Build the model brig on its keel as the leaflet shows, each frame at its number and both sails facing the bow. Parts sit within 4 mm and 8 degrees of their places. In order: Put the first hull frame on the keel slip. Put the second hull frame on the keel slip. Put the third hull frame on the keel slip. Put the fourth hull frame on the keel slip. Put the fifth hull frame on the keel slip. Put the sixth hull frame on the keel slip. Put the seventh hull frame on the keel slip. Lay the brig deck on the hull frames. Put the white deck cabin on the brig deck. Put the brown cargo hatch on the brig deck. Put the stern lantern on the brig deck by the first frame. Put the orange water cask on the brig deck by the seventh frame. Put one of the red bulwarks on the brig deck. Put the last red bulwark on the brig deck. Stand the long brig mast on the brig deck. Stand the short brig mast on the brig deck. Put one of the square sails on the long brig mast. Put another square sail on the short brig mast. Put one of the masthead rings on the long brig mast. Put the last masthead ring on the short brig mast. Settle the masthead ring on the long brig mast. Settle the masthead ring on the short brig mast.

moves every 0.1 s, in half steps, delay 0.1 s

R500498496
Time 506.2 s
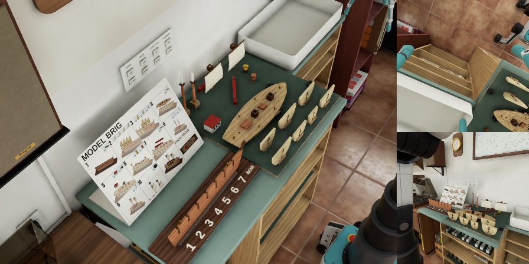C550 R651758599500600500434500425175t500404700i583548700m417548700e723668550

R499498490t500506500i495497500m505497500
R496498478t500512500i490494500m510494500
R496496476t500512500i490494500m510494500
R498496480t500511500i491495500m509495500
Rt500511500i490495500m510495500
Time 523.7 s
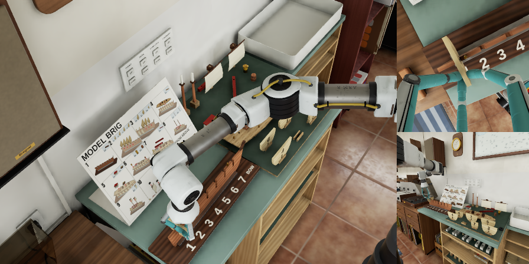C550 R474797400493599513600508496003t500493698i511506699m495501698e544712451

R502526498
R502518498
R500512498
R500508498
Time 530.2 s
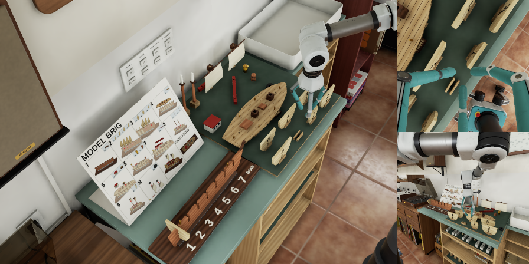C550 R587801524507599510581500442029t500479699i518511699m482510700e668701522

R593512598
R579510580
R562508562
R539504536e529508489
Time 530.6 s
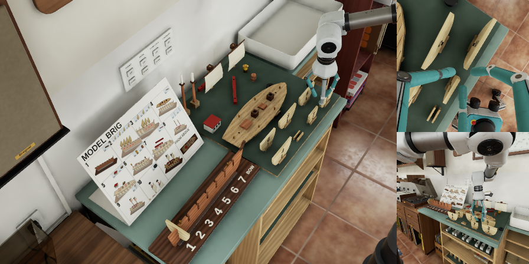C550 R600803538508599509579499439029t500479699i518511699m482510700e676699519

hold
R506498503
hold
hold
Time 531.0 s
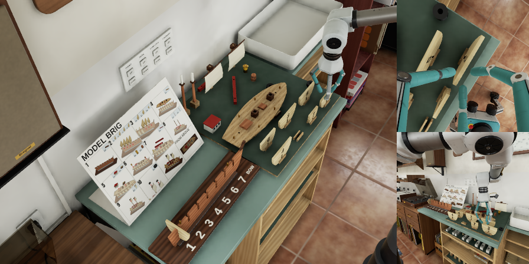C550 R604804543508599510579499439029t500479699i518511699m482510700e680700517

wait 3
R498496496
hold
hold
R500496496
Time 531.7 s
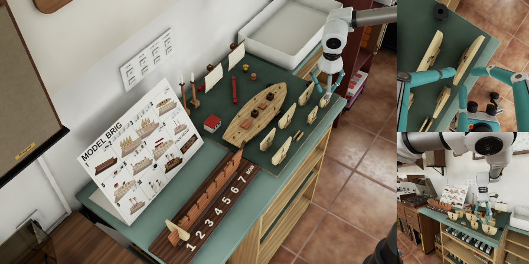C550 R604803543508599510579499439029t500479699i518511699m482510700e680700517

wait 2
R502506496500502502500
R502514496
R502526496
R502530496
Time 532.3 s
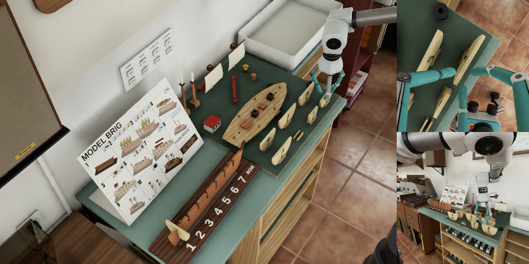C550 R604804543508599510579500439029t500479699i518511699m482510700e680700517

R500528496
R502522496
R502512498
hold
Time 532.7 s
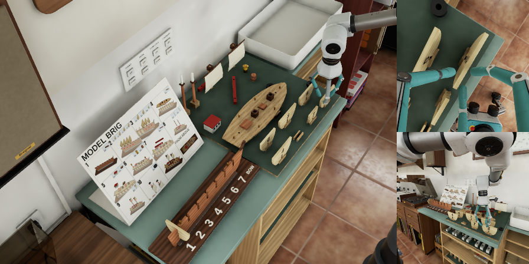C550 R604809543508599510579500438029t500479699i518511699m482510700e678700518

hold
R500498496t500502500i498498500m503499500
Rt500504500i496497500m504497500
Rt500504500m504497500
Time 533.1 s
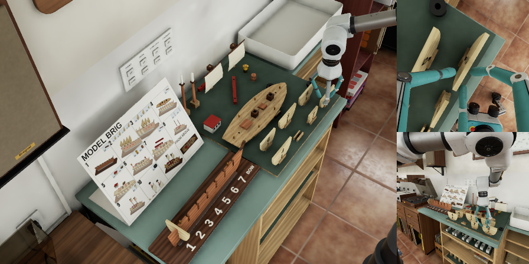C550 R604810543508599510579500438024t500481699i516509699m484509700e678700518

Rt500504500i496498500m504497500
Rt500504500i496498500m505498500
Rt500504500i496498500m505498500
Rt500504500i496498500m505498500
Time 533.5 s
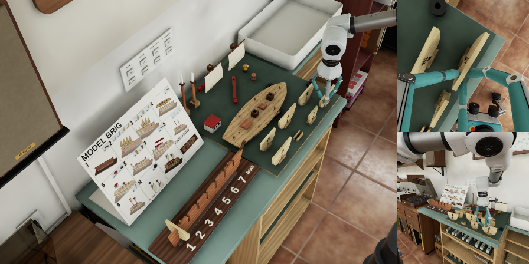C550 R604810543508599510579500438013t500486699i511506699m490506700e678700518

Rt500500501i496498500m504497500
Rt500499500i496497500m500499500
Ri495497500
Ri495497500
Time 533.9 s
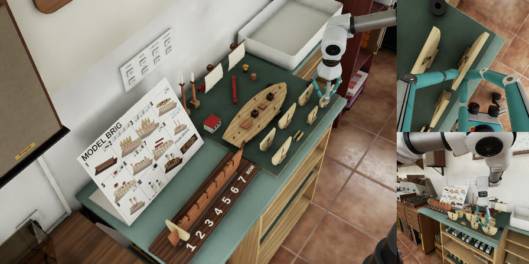C550 R604810543508599510579500438009t500486700i508505700m492505700e678700518

Rt500502499i498499499m502498499
Rt500508497i494495496m509495496
Rt500513496i489491494m515491494
Rt500515495i486489493m516490493
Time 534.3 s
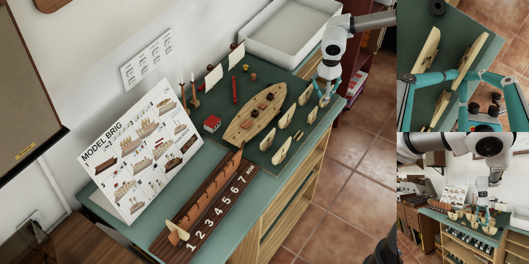C550 R604810543508599510579500438004t500487699i504504699m495504698e678700518

R500492498i485490492
R500486498i484490492
R500478496
R502472496t500513496i485490493
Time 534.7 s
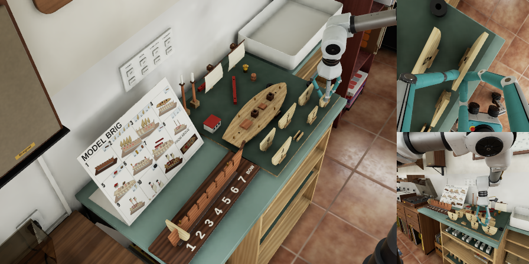C550 R604809543508599510579500438003t500488699i504504699m496504698e678700518

R502470496
R502470498
R500478496
R500486496
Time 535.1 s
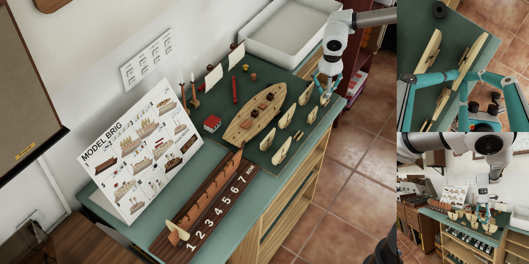C550 R605805543507599510579500438003t500488699i504504699m496504698e680699517

hold
hold
hold
R489478487500498500500
R474456475500496500500
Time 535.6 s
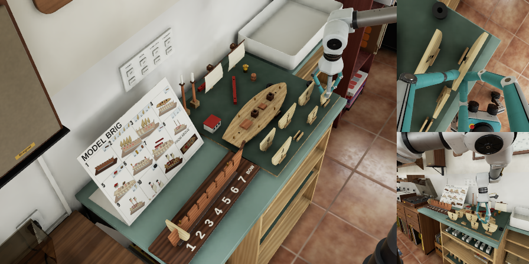C550 R604804543508599510579500438003t500488699i504504699m496504698e680699517

R454434457500488500500
R438422440500482500500
R423422424502476500500
R414428413502472500500
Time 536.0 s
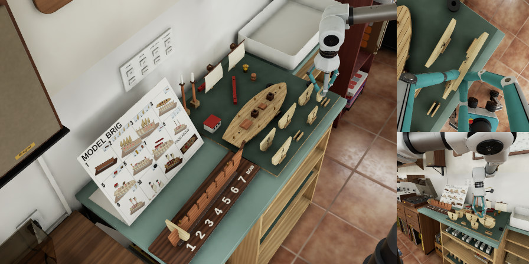C550 R595793535506599510584500445003t500488699i504504699m496504698e677699518

R409442407502470500500
R405452402500468498500
R404462398500466500500
R404470396500464500500e399506528
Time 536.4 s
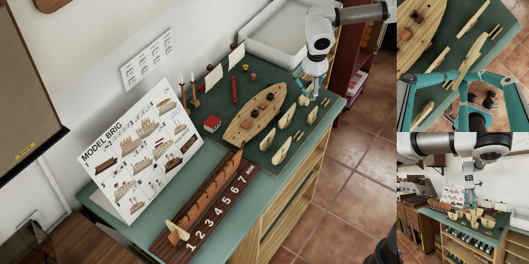C550 R582785522505599512591500459003t500488699i504504699m496504698e668701522

R404476394500460500500e393502524
R404480394502460500500e386498519
R404484394502458500500
R404484392502458502500
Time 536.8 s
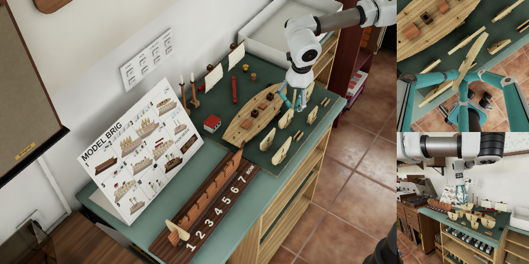C550 R564781503502599514598501482003t500488699i504504699m496504698e644702526

R404484392500458502500
R406484390500458502500
R408486390500458502500
R409486388500456502500e372496473
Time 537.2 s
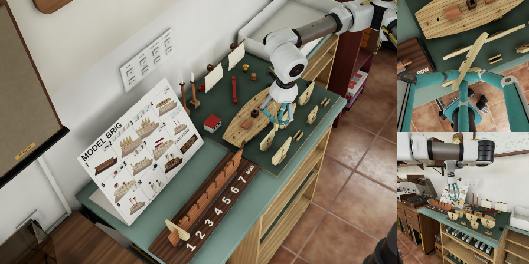C550 R550780488499599514600501503003t500488699i504504699m496504698e627702526

R411486387502456502500
R413486385502456502500
R415490383502456502500
R417492383500458502500
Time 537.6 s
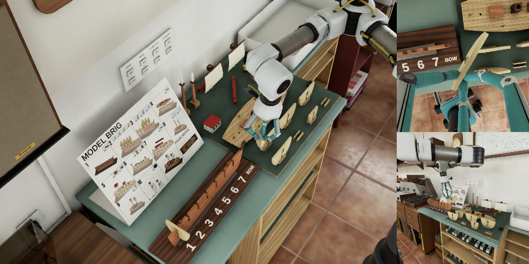C550 R533778468494599514595501531003t500488699i504504699m496504698e600702519

R417496381500458502500
R417500381500460502500e395502439
R415506383500460502500e396500431
R413510387500460504500
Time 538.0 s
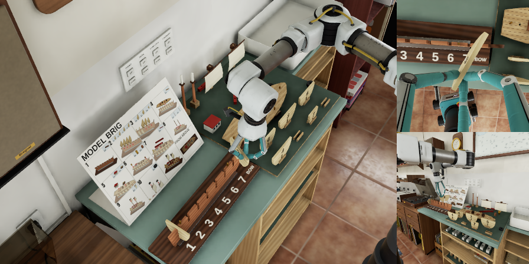C550 R520778451491599512587502549003t500488699i504504699m496504698e586702511

R410512391500462504500
R408512394500464504500
R404514396500466502500
R402516398500468502500
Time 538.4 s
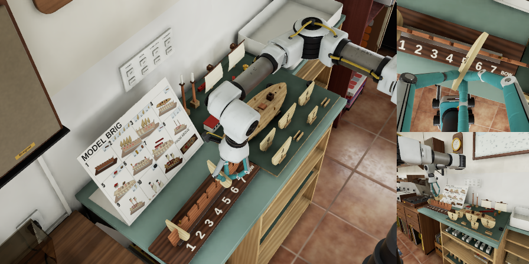C550 R503780431487599510573503569003t500488699i504504699m496504698e566703494

R401514402500470502500
R406514410500474502500
R421510426500480504500
R439508444500484504500
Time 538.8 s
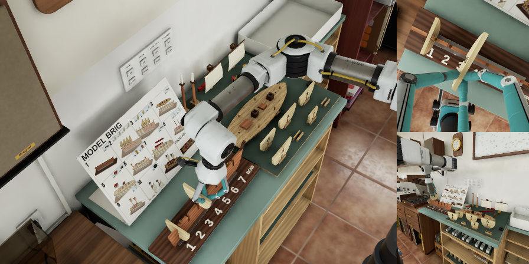C550 R489783418486599508562502578003t500488699i504504699m496504698e557705482

R463502466
R482500482
R495498493
hold
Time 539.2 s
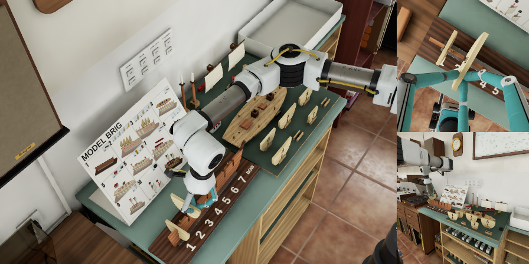C550 R482784412485599507558503581003t500488699i504504699m496504698e552706474

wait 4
R504498498
hold
hold
hold
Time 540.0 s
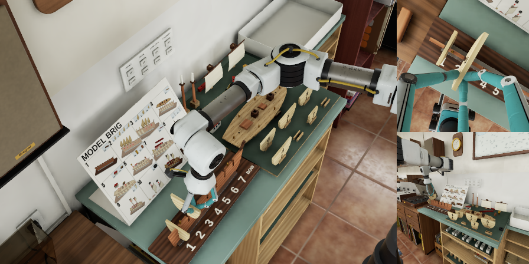C550 R483784412484599507558504581003t500488699i504504699m496504698e552706474

hold
R501504494504500500500
R501510494
R501512492504500500500
R503512494
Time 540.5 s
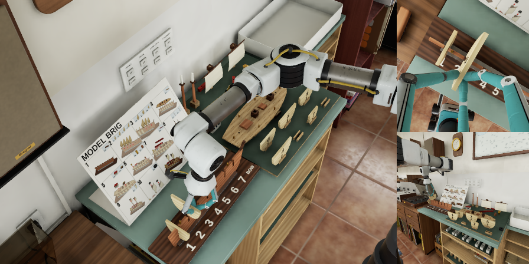C550 R483785412484598508558503581003t500488699i504504699m496504698e552706474

R502510496
R502510498
R502512498
R500516498
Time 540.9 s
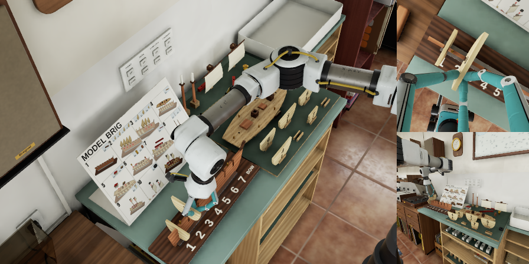C550 R483787412484598508558502581003t500488699i504504699m496504698e552707473

R502522498
R500530498
R502542496
R500550496
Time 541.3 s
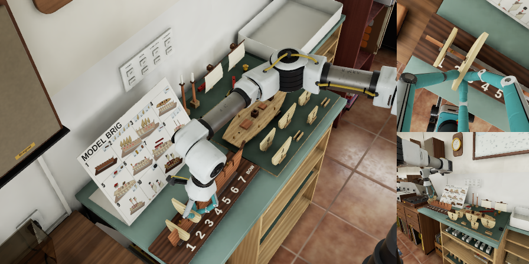C550 R483791412484598509558502581003t500488699i504504699m496504698e552709473

R502550496
R502542498
R500532498
R500524498
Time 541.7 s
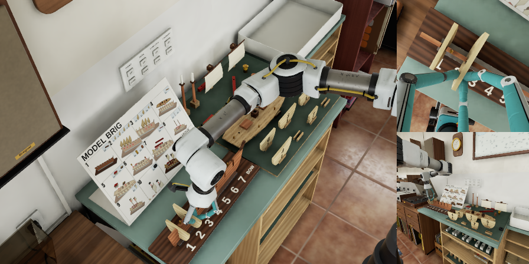C550 R483800412484598509558502581003t500488699i504504699m496504698e552714472

R502518496
R502510496
R502504496
hold
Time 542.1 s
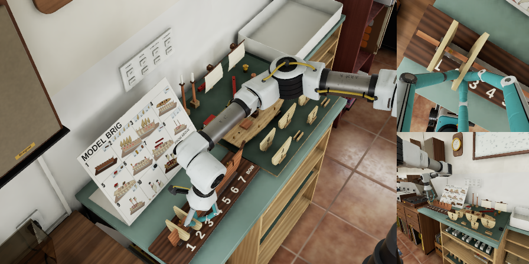C550 R483802412484598509558502581003t500488699i504504699m496504698e552715472

hold
Rt500510497i489492495m511493495
Rt500503499i496497499m504498499
R500498498t500499500i501500500m499500500
Rt500499500i501500500m499500500
Rt500498500i502501500m498501500
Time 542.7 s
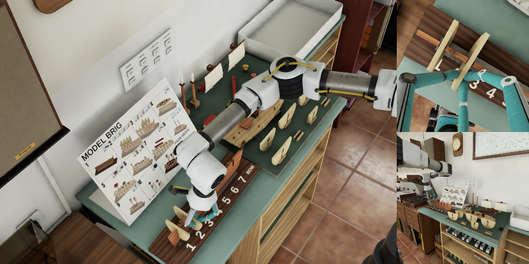C550 R483802412484598509558502581005t500487699i505504699m495504699e552715471

hold
hold
hold
Rt500501500
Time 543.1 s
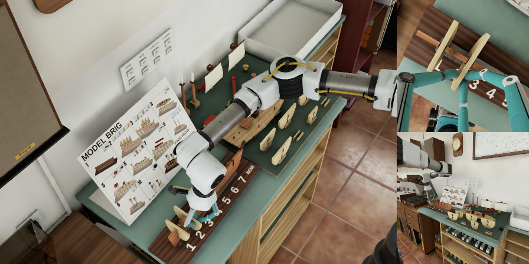C550 R483802412484598509558502581009t500485699i507506699m493505699e552715471

Rt500503500
hold
hold
hold
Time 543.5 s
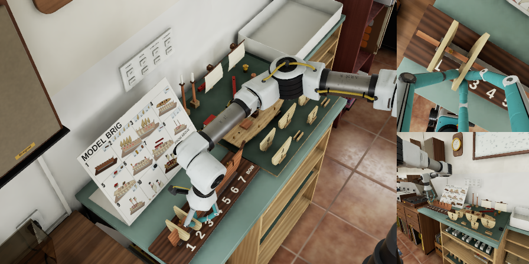C550 R483802412484598509558502581009t500486699i507506699m493506699e552715471

R502482498i500499499
R502468498m500499499
R504460502t500502499
R511464507t500501499i501500499m499500499
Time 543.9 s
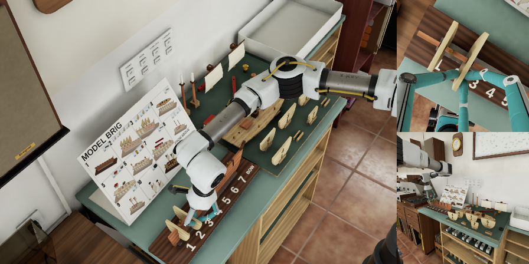C550 R483801412484598509558502581008t500486699i507506699m493506699e552714472

R524466526t500494499i511505500m490504500
R538466546t500492500i512505501m487505501
R555464572502498500500t500494500i509504501m491504501
R571466593500498500500i503501501m497502501
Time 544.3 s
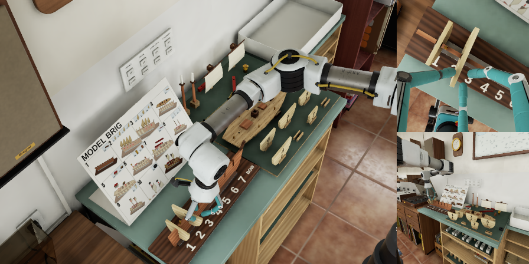C550 R485795415484598508558502581028t500476700i515509699m484509698e554711476

R582476607500494498500t500506499
R586480609498492498500m501500500
R588486607498488498500
R590490605496488498500
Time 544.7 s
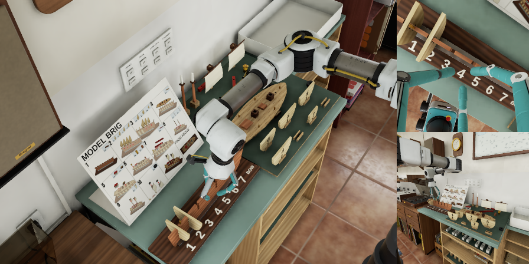C550 R499790433484598507555503583030t500479699i519511700m482511699e570708498

R592496606496486498500
R592500604496486496500
R592504606498484496500e629492581
R592508606496484496500e630492569
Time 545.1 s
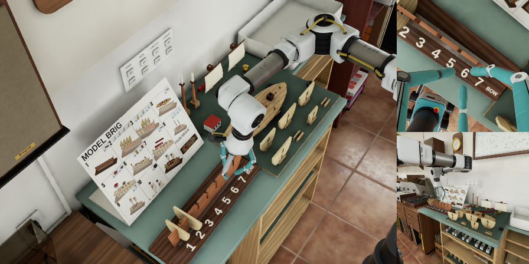C550 R513790451484599504548504587030t500479699i519511700m482511699e589707513

R592510606496484496500
R590514605496484496500
R586514607496482496500
R584516611496482496500
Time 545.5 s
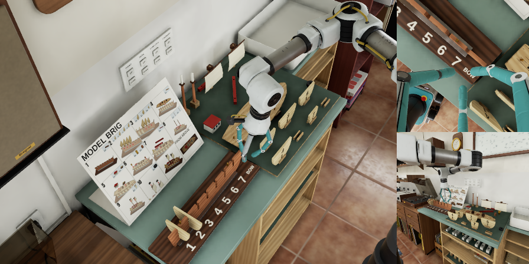C550 R526792466485599501541505591030t500479699i519511700m482511699e605706521

R577516614496482498500
R575516616496484498500
R573516616496484498500
R575516618498484496500
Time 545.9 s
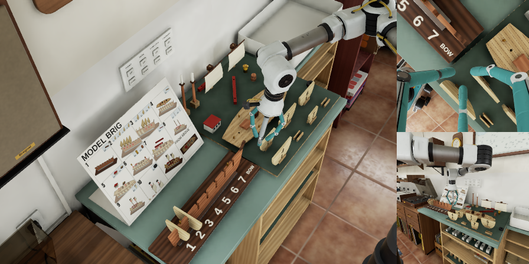C550 R541795487487599497531507595030t500479699i519511700m482511699e632706526

R577516616498484496500
R579516614498484496500
R582514611496484498500
R584516609496486498500
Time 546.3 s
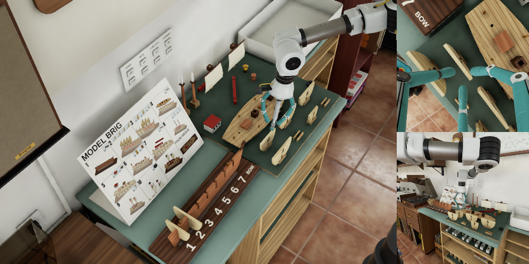C550 R553798507490599494522508597030t500479699i519511700m482511699e648705526

R582514605498488498500
R579514596500490498500
R567510579500492498500
R554508560500494498500
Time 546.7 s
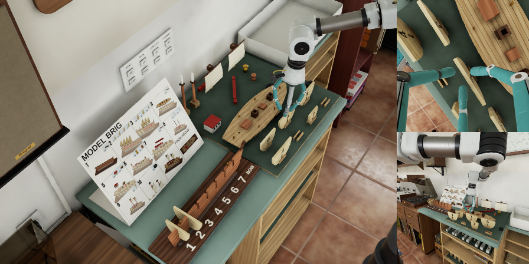C550 R565801522491599492516510598030t500479699i519511700m482511699e657704524

R535504536
hold
R506498503
hold
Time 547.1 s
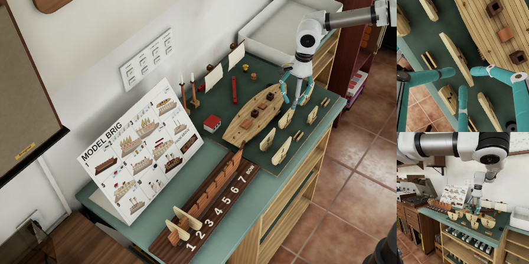C550 R572802530492599491514510599030t500479699i519511700m482511699e662703523

hold
R500506496500498500500
R500516496498498500500
R500528496
R500532496
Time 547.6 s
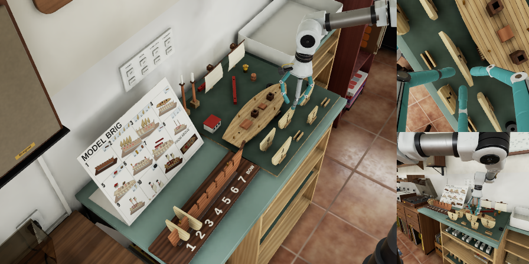C550 R572803530493599491513510599030t500479699i519511700m482511699e661703523

R502530496
R500522496
hold
R500504498
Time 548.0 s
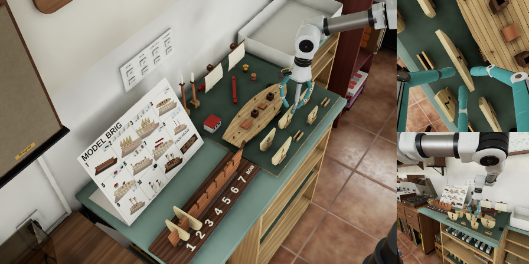C550 R572808530493599490513511599030t500479699i519511700m482511699e660704524

R500500498
Rt500502500i497499500m502499500
Rt500504500i495497500m504498500
hold
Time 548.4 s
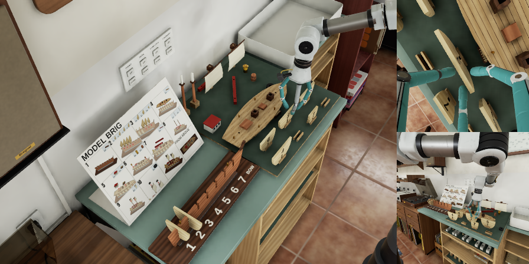C550 R572809530493599490513511599027t500480699i517510700m483510699e659704524

Rt500504501i496497500m503498501
Rt500504500i495497500m503498500
Rt500505500m504497500
Rt500505500i495498500m505497500
